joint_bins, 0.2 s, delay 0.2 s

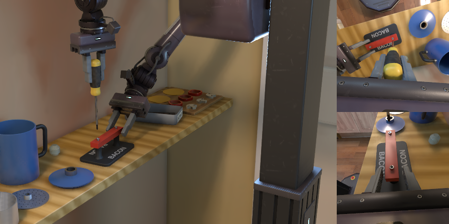R joints 61 37 -118 73 -8 37 -140, 432 -59 902, -9 83 -55, 99 11 0, 41. L joints 101 20 -113 106 -69 5 155, 422 48 1093, 0 0 -100, 33 95 0, 28. Torso joints 927. Base. Camera -477 1169 1500, 48 -81 -33, -86 -52 1

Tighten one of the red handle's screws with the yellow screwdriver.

128 128 128 128 128 128 128 1 128 128 128 128 128 128 128 0 128 128 128 128
